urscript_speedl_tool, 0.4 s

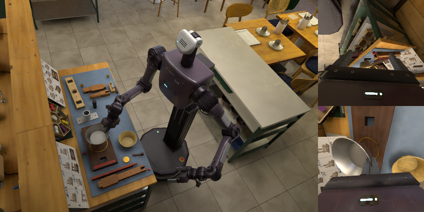R -179 1331 778, -31 93 -21, 77 38 52, 5. L 286 1414 530, -69 70 19, -54 -32 -78, 110. Base. Camera 1490, 11 79 61, 99 -13 0

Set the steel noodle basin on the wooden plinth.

speedl(in_tool([-0.001, 0.035, 0.083, 0.00, 0.00, 0.00]), a=5) # right
rq_move(254) # right
speedl(in_tool([0.057, -0.027, 0.062, 0.00, 0.00, 0.00]), a=5) # left
rq_move(0) # left
set_base([0.000, 0.000, 0.000])
